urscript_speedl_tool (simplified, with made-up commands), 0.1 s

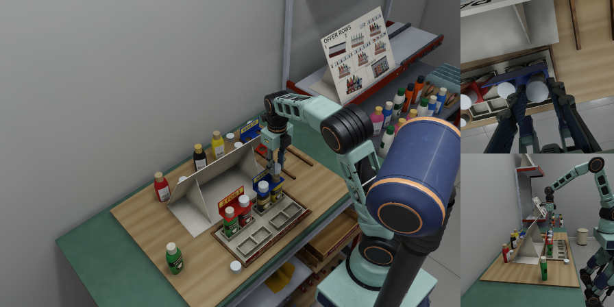R 103 1035 982, 0 100 0, 75 0 66, 36. Base. Camera 1239, -4 70 71, 100 6 0

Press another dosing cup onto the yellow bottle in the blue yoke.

speedl(in_tool([-0.002, 0.000, 0.072, 0.03, 0.09, 0.00]), a=5)
rq_move(252)
set_base([0.000, 0.000, 0.00])
